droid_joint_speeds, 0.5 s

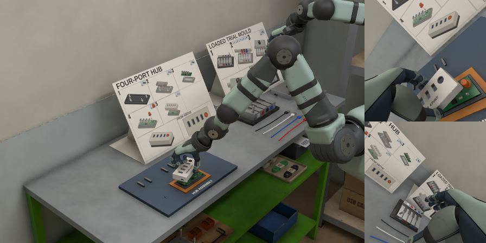R joints 158 -7 61 72 68 -39 -11, 480 38 342, 0 0 -100, 100 0 0, 81, tips 13 -10 103, 18 89 104, 3 90 105, -11 90 102. L joints 157 15 -44 123 -14 7 -11, 409 475 75, 0 1 -100, -87 -49 -1, 44, tips 13 -11 104, 20 -67 105, 5 -67 105, -8 -36 47. Torso joints 630. Camera -632 1223 938, 72 -50 -48, -57 -82 1

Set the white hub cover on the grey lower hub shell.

[0.00, 0.00, 0.00, 0.00, 0.00, 0.00, 0.00, 0.00, 0.000, 0.000, 0.000, 0.000, 0.000, 0.000, 0.000, 0.000, 0.000, 0.000, 0.000, 0.000, -0.05, 0.05, -0.08, 0.00, -0.34, -0.03, -0.46, 0.66, 0.002, -0.033, -0.008, -0.001, 0.014, -0.001, 0.000, 0.014, -0.002, 0.000, 0.000, 0.002, -0.001]
